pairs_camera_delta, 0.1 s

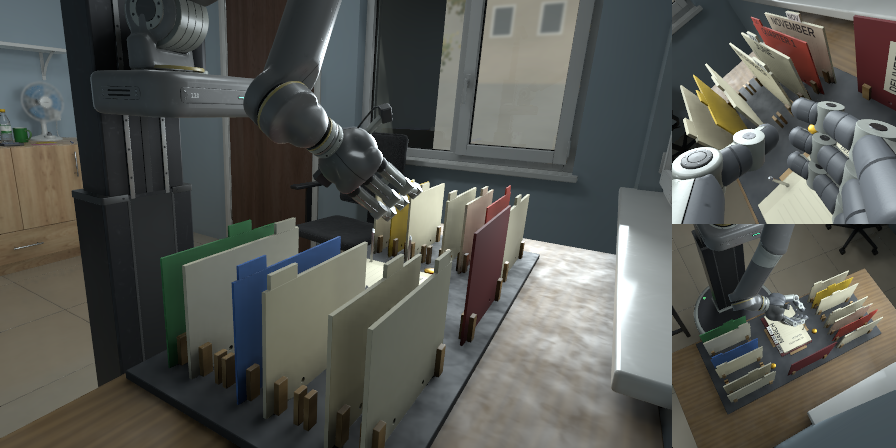R 109 -59 786, 68 39 62, 26 66 -70, 9, tips 0 -17 176, 30 16 178, 0 15 178, -30 15 178. Base. Camera 342, 4 -96 -27

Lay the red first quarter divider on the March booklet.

position x=+41 y=-9 z=+2 rotation rx=-9.1 ry=-9.0 rz=-0.5 grip=+1 thumb thumb_x=+0 thumb_y=+0 thumb_z=+0 index index_x=+0 index_y=+0 index_z=+0 middle middle_x=+0 middle_y=+0 middle_z=+0 ring ring_x=+0 ring_y=+0 ring_z=+0
